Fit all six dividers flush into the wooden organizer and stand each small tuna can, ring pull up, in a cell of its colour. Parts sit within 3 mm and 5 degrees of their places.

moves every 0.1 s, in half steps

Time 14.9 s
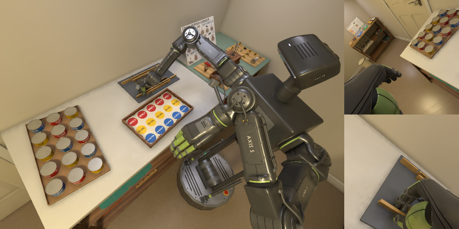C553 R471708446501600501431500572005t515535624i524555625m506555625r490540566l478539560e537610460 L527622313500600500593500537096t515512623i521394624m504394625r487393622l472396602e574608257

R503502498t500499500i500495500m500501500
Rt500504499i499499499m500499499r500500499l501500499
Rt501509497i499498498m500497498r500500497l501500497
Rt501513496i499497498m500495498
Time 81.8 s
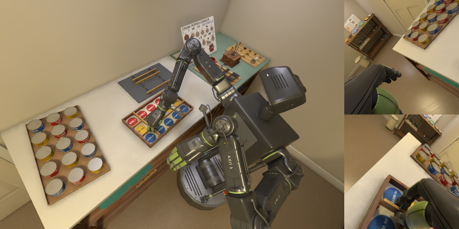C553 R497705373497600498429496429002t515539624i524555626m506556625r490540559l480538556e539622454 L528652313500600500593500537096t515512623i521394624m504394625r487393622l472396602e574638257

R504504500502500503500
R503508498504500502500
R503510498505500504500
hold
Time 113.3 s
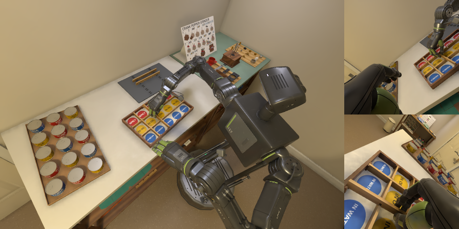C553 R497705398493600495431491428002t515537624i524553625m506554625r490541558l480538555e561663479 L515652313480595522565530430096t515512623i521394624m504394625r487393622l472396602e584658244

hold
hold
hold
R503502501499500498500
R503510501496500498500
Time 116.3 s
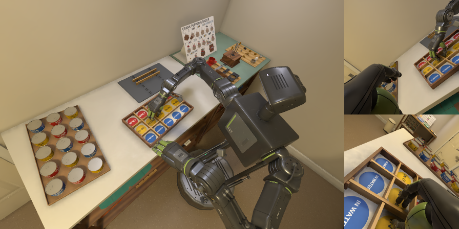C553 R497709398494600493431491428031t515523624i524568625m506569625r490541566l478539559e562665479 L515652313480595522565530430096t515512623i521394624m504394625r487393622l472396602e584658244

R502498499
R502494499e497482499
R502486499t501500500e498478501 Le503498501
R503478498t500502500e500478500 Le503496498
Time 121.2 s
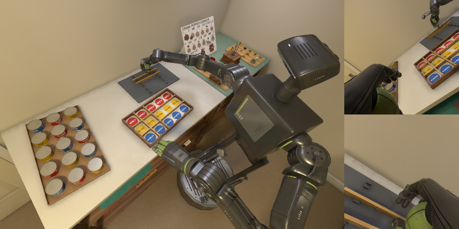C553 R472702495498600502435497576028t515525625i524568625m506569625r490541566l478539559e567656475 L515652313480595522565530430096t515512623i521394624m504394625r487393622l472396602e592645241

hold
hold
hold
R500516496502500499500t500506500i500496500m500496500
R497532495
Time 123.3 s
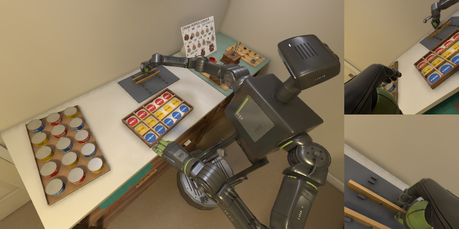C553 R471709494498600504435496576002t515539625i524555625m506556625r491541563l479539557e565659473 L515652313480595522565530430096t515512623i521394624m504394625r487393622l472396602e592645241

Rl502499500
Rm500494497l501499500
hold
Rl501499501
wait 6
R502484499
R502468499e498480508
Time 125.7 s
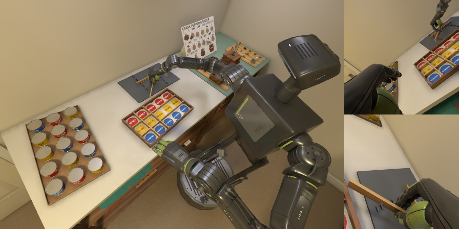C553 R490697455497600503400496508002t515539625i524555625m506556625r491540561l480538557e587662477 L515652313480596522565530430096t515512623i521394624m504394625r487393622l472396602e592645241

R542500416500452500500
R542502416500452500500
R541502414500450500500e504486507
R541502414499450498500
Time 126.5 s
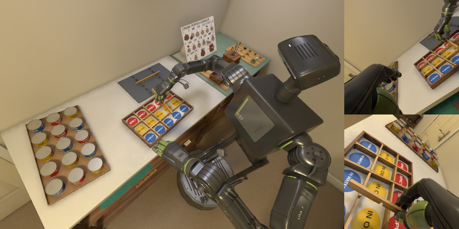C553 R506698420496600501419497441002t515539625i524555625m506556625r491540561l480538557e588658479 L515652313480596522565530430096t515512623i521394624m504394625r487393622l472396602e592645241

R525500451500472500500
R519500466500480500500
R511498482
R505496493
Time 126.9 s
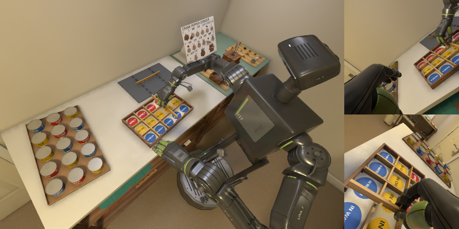C553 R510698413496600501429498430002t515539625i524555625m506556625r491540561l480538557e584656480 L515652313480596522565530430096t515512623i521394624m504394625r487393622l472396602e592645241

R502496499498500501500
hold
hold
R504510500500498500500
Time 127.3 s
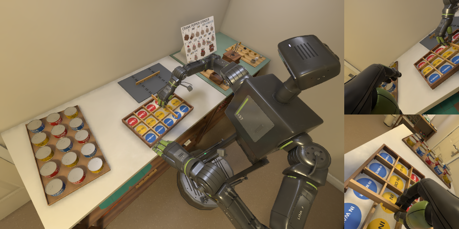C553 R510698413496600500429497430002t515539625i524555625m506556625r491540561l480538557e585656480 L515652313480595522565530430096t515512623i521394624m504394625r487393622l472396602e592645241

R504522500498496501500
R504520500
R503512498500498500500
R502506499
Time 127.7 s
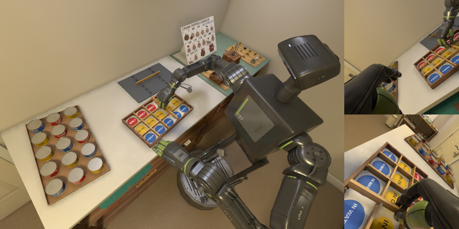C553 R510702413496600499431496428002t515539625i524555625m506556625r491540561l480538557e586657479 L515652313480596522565530430096t515512623i521394624m504394625r487393622l472396602e592645241

R502504499
R503504498
R503504498
hold
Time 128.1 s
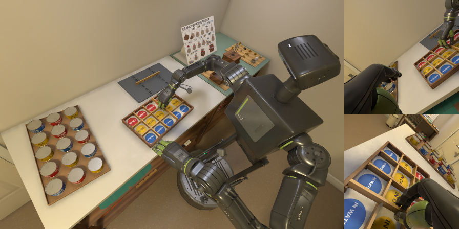C553 R510704412496600499431497428002t515539625i524555625m506556625r491540561l480538557e586657479 L515652313480595522565530430096t515512623i521394624m504394625r487393622l472396602e592645241

hold
hold
R503498498
R505498497
R505500497
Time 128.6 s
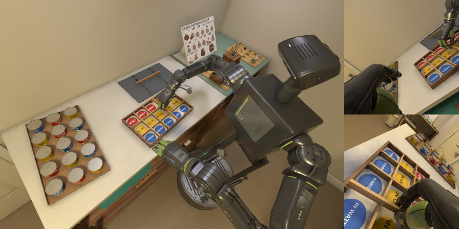C553 R510704412496600499431497428002t515539625i524555625m506556625r491540561l480538557e586657479 L515652313480595522565530430096t515512623i521394624m504394625r487393622l472396602e592645241

R503502498
R502504499
R502504499
hold
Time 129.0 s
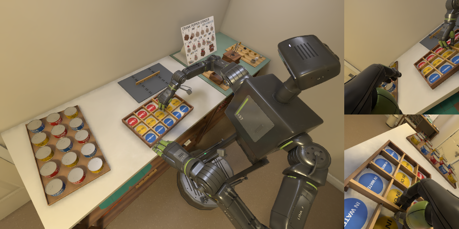C553 R510705412496600499431497428002t515539625i524555625m506556625r491540561l480538557e586658479 L515652313480596522565530430096t515512623i521394624m504394625r487393622l472396602e592645241

hold
hold
R502502499499500498500
R501510502496500498500
R501512502
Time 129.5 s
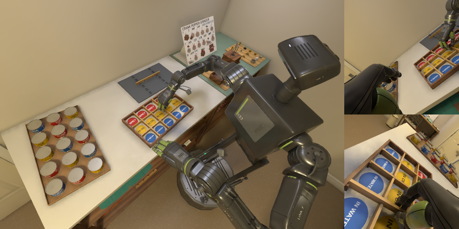C553 R510707412497600497431496428002t515539625i524555625m506556625r491540561l480538557e586658479 L515652313480595522565530430096t515512623i521394624m504394625r487393622l472396602e592645241

R502512499499500498500
R502510499
R502508499
hold
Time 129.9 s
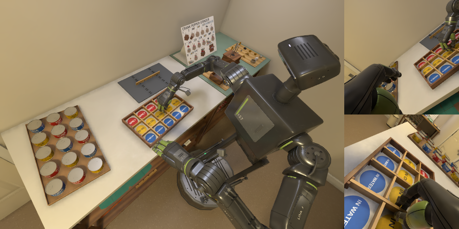C553 R510709412498600497431497428002t515539625i524555625m506556625r491540561l480538557e586658479 L515652313480596522565530430096t515512623i521394624m504394625r487393622l472396602e592645241

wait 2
Rt501506498i499497499m500497499l500499501
Rt501500500i500499500m500499500l500500501
Rt500498500i500502500m500502500l500501500
Rt500496500i500504500m500504500l500501500
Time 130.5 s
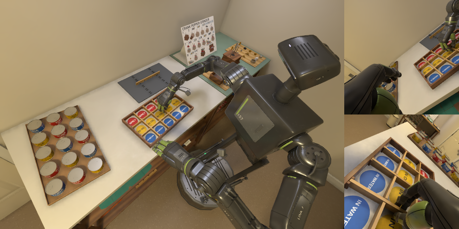C553 R510709412498600497431497428005t515537625i524556626m506557625r491541561l480538557e586658479 L515652313480595522565530430096t515512623i521394624m504394625r487393622l472396602e592645241

Rt500489499i501512500m500511499r500500501
Rt500485499i500513500m500512500r500500502l500500501
Rt500485499i500508500m500508500r500499503
Rt500489499
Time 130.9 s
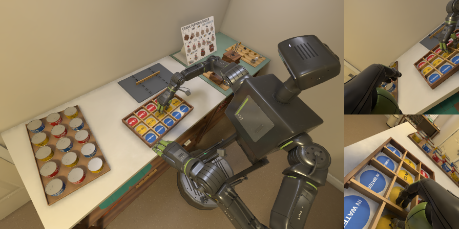C553 R510709412498600497431497428031t515523624i524568626m506569625r491540563l479538558e586658479 L515652313480595522565530430096t515512623i521394624m504394625r487393622l472396602e592645241

Rt500497500r499500502l500501501
Rt500503501r499500502
R503488498t500505501
R503470498l500500501
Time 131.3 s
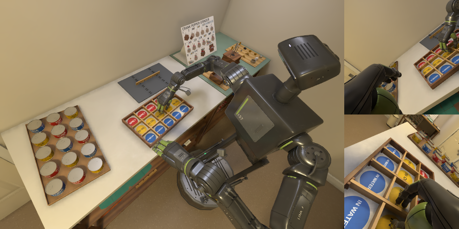C553 R510708412498600497431497428030t515524624i524568626m506569625r490540565l479539559e586658479 L515652313480595522565530430096t515512623i521394624m504394625r487393622l472396602e592645241

R497458511500508500500r500500501l500500501
R490458531500520500500e514494504
R482470552501532502500
R475484568501544502500
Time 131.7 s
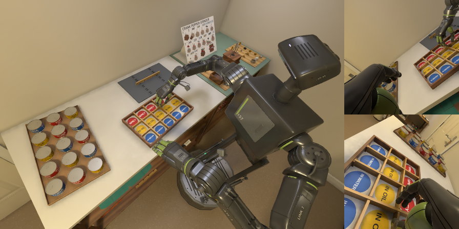C553 R507701420497600498419496441029t515525624i524568626m506569625r490540566l479539560e589658479 L515652313480595522565530430096t515512623i521394624m504394625r487393622l472396602e592645241

R471494577498550501500
R470498580499550503500
R469498578501550502500
R467498579501552502500
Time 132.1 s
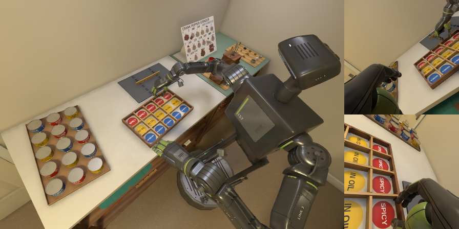C553 R500701437495600499403495476029t515525624i524568626m506569625r490540566l479539560e593663477 L515652313480596522565530430096t515512623i521394624m504394625r487393622l472396602e592645241

R469496578501552502500
R470496580501552502500
R469496578501550502500e484508496
R469498578501550502500e477504497
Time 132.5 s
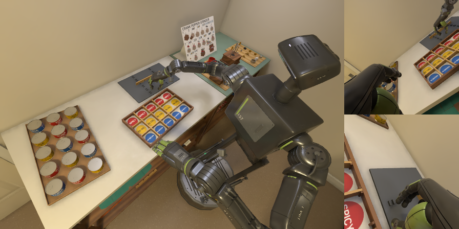C553 R493701455494600501401494514029t515525624i524568626m506569625r490540566l479539560e592666475 L515652313480595522565530430096t515512623i521394624m504394625r487393622l472396602e592645241

R469498578501550502500
R469496578501552502500
R469496578501552502500
R469498578501552502500
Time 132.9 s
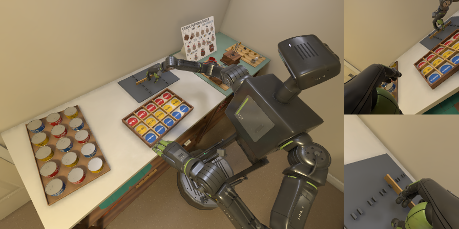C553 R485701472494600503414493550029t515525624i524568626m506569625r490540566l479539560e585667474 L515652313480595522565530430096t515512623i521394624m504394625r487393622l472396602e592645241

R470498573501548502500
R474498563501542502500
R481498550500534500500e465486499
R487498538500524500500
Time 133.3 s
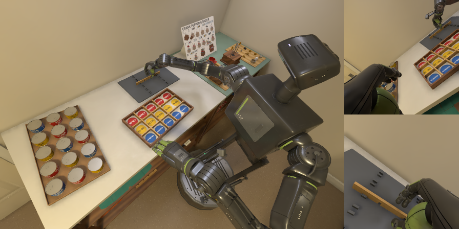C553 R480701485495600505432493573029t515525624i524568626m506569625r490540566l479539560e576666473 L515652313480596522565530430096t515512623i521394624m504394625r487393622l472396602e592645241

R492498523503514501500
hold
R503496501500502500500
hold
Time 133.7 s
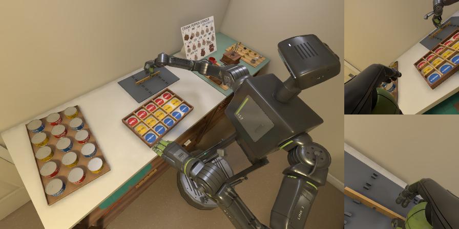C553 R479701487495600505435493576029t515525624i524568626m506569625r490540566l479539560e574665473 L515652313480595522565530430096t515512623i521394624m504394625r487393622l472396602e592645241

hold
hold
R499518498498500497500t500505500i500494500m500495500
R496536498497500495500
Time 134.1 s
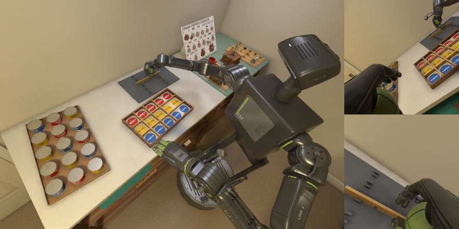C553 R478704487497600504435495576024t515527624i524565626m506567625r490540566l479539560e573665472 L515652313480595522565530430096t515512623i521394624m504394625r487393622l472396602e592645241

R496532498498500497500t500505500i500494500m500495500
R499516498t500505500i500494500m500495500
R502506499t500504500i500494500m500495500
R504504500t500504500i500494500m500495500
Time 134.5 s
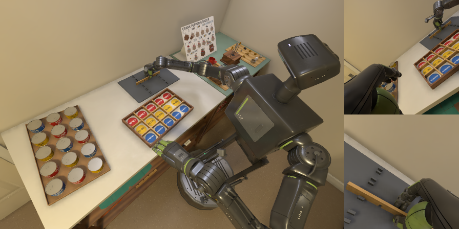C553 R478708487498600504435496576012t515533624i524558626m506560625r490540566l479539560e572666471 L515652313480595522565530430096t515512623i521394624m504394625r487393622l472396602e592645241

R504502500t500505500i500494500m500495500
R503500498t500505500i500494500m500495500
R502500499t500505500i500495500m500495500
Rt500500499i499498499m500495500
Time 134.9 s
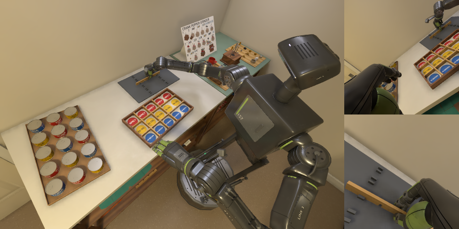C553 R478709487498600504435496576004t515536625i525553627m506555626r490540566l479539560e572666471 L515652313480595522565530430096t515512623i521394624m504394625r487393622l472396602e592645241

Rt500503499i499496498m500499499
Rt501508497i498494498m500498498r500500499l500501499
Rt501514496i499495498m499497498r500500497l501500497
Rt502515495i499495498m499496498
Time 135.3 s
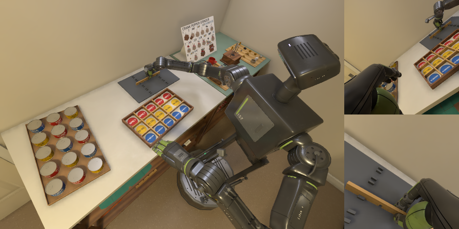C553 R478709487498600504435496576002t515536624i524551626m506554625r490540564l479539558e572666471 L515652313480596522565530430096t515512623i521394624m504394625r487393622l472396602e592645241

Rr500500497l501500497
Rt502513496r500500497l501500497
hold
Rr500500497l500500498
Rl501499501
Ri499497499
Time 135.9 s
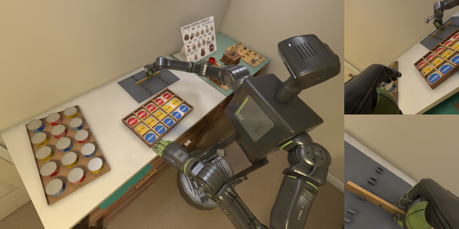C553 R478709487498600504435496576002t515536624i524551626m506554625r490540560l480538555e572667471 L515652313480595522565530430096t515512623i521394624m504394625r487393622l472396602e592645241

hold
hold
Rl501500501
Ri499496499
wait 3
